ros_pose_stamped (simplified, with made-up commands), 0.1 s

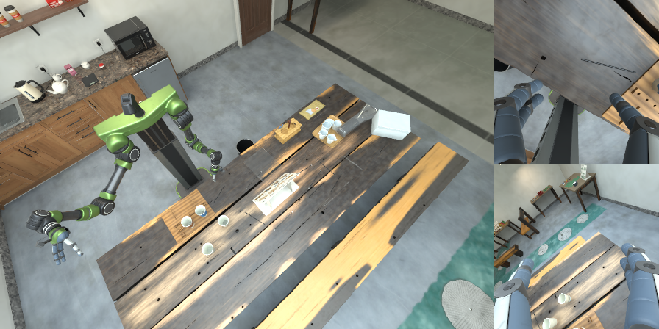R 578 -657 824, 84 -20 -51, -42 -83 -37, 126, tips 0 -75 146, 12 74 147, -12 74 147. L 386 210 204, 0 0 -100, 50 -87 0, 100, tips 0 59 146, 12 -58 147, -12 -58 146. Base. Camera 1200 18 1850, -39 24 -89, 63 78 -6
right_pose: {position: {x: 0.5783, y: -0.6574, z: 0.8245}, orientation: {x: -0.820, y: 0.289, z: -0.491, w: 0.053}}
right_gripper: {position: 0.1261}
right_thumb: {thumb_x: 0.0000, thumb_y: -0.0749, thumb_z: 0.1456}
right_index: {index_x: 0.0115, index_y: 0.0737, index_z: 0.1467}
right_middle: {middle_x: -0.0115, middle_y: 0.0737, middle_z: 0.1467}
left_pose: {position: {x: 0.3859, y: 0.2098, z: 0.2035}, orientation: {x: -0.966, y: -0.258, z: -0.001, w: 0.001}}
left_gripper: {position: 0.1001}
left_thumb: {thumb_x: 0.0000, thumb_y: 0.0592, thumb_z: 0.1457}
left_index: {index_x: 0.0115, index_y: -0.0580, index_z: 0.1467}
left_middle: {middle_x: -0.0115, middle_y: -0.0581, middle_z: 0.1465}
base: {forward: 0.0000, left: 0.0000, turn_left: 0.000}

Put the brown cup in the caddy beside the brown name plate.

right_pose: {position: {x: 0.5784, y: -0.6575, z: 0.8243}, orientation: {x: -0.820, y: 0.289, z: -0.491, w: 0.053}}
right_thumb: {thumb_x: 0.0000, thumb_y: -0.0748, thumb_z: 0.1456}
right_index: {index_x: 0.0115, index_y: 0.0736, index_z: 0.1468}
right_middle: {middle_x: -0.0115, middle_y: 0.0736, middle_z: 0.1468}
left_pose: {position: {x: 0.3861, y: 0.2097, z: 0.2034}, orientation: {x: -0.966, y: -0.258, z: -0.001, w: 0.001}}
left_gripper: {position: 0.1000}
left_thumb: {thumb_x: 0.0000, thumb_y: 0.0590, thumb_z: 0.1452}
left_index: {index_x: 0.0115, index_y: -0.0571, index_z: 0.1462}
left_middle: {middle_x: -0.0115, middle_y: -0.0573, middle_z: 0.1462}
base: {forward: 0.0164, left: -0.0552, turn_left: -0.001}
